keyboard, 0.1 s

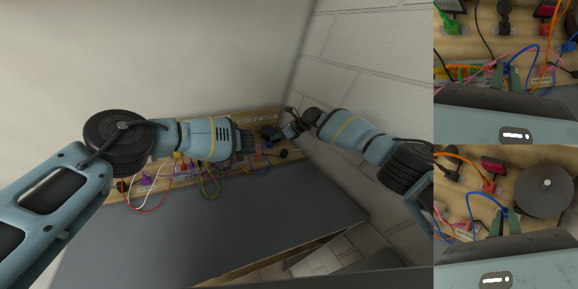R 292 445 589, -44 78 43, 69 -1 72, 12. L 83 442 466, 1 79 61, 100 -2 1, 12. Base. Head -4 40. Camera 523, 0 64 77, 100 0 0

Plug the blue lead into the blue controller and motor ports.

R> f1 x12 L> x12
